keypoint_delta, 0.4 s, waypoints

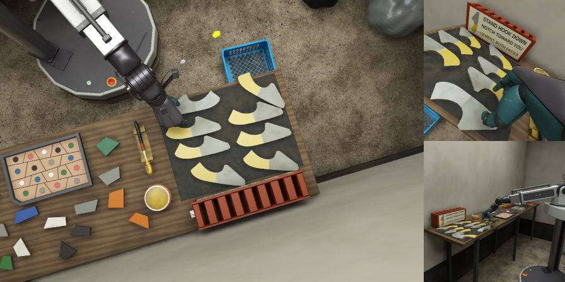R -105 1282 205, 21 96 16, 37 7 -93, 28, tips 15 14 122, 15 79 123, 6 35 83, -9 30 75, -18 31 66. Base. Camera 2144, 0 100 9, 100 0 0

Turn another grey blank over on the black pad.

R611502493445510466413505468t500502500i500500499m500501503r500501503l500501505 B500500500
